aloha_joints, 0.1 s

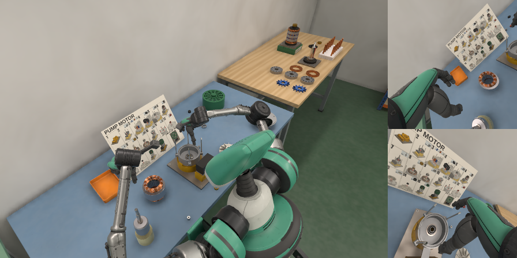R joints 127 46 -78 114 -105 103 -101, 531 -140 214, 0 0 -100, 96 -29 0, 96, tips 15 -11 123, 24 106 124, 6 106 126, -10 40 66, -21 39 60. L joints 154 66 -87 109 101 -94 36, 474 241 331, 0 -1 -100, -98 18 0, 55, tips 15 -12 125, 24 -81 125, 7 -81 126, -10 -40 66, -21 -39 59. Torso joints 110. Base. Camera -96 499 1056, 50 -55 -66, -75 -66 -3
[2.681, 1.156, -1.526, 1.905, 1.771, -1.648, 0.631, 0.57, 0.015, -0.012, 0.125, 0.024, -0.081, 0.125, 0.007, -0.081, 0.126, -0.010, -0.040, 0.066, -0.021, -0.039, 0.059, 2.213, 0.810, -1.368, 1.996, -1.837, 1.799, -1.755, 1.00, 0.015, -0.011, 0.123, 0.024, 0.106, 0.124, 0.006, 0.106, 0.126, -0.010, 0.040, 0.066, -0.021, 0.039, 0.060, 0.110, 0.000, 0.000, 0.000]

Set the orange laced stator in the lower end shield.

[2.630, 1.194, -1.499, 1.943, 1.774, -1.579, 0.559, 0.47, 0.015, -0.017, 0.125, 0.024, -0.076, 0.125, 0.007, -0.076, 0.126, -0.010, -0.040, 0.066, -0.021, -0.039, 0.058, 2.249, 0.781, -1.341, 1.956, -1.810, 1.819, -1.799, 0.81, 0.015, 0.006, 0.125, 0.024, 0.092, 0.125, 0.006, 0.096, 0.125, -0.010, 0.040, 0.066, -0.021, 0.039, 0.060, 0.110, 0.000, 0.000, 0.000]
